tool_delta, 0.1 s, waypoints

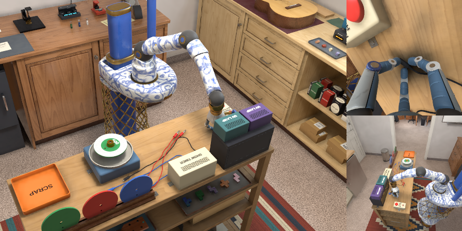R 285 1367 1539, 12 96 27, -36 29 -89, 20, tips 0 -18 146, 16 9 147, -16 9 146. Base. Camera 1385, 3 64 76, 100 -5 0

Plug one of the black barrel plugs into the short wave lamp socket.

R500498503500500500501t500499500i500500500m499500501 B500500500
